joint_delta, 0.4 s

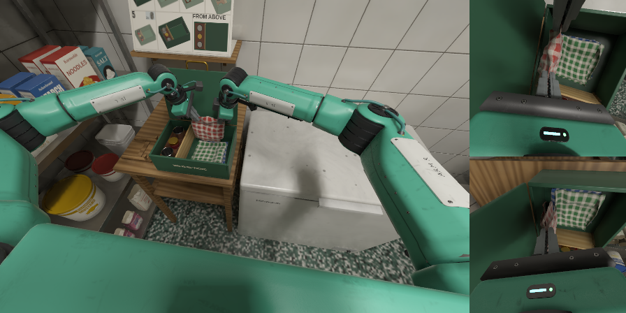R joints 82 3 -86 72 -105 68 149, 674 157 183, 23 32 -92, -95 -14 -29, 3. L joints 80 52 -84 96 -97 65 -45, 674 255 185, 29 -27 -92, -96 -5 -29, 3. Torso joints 720. Base. Head 9 52. Camera 131 14 654, 61 9 -79, 15 -99 0

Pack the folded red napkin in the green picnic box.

R493508495515486487510502 L493502497507489490506502 B500500500
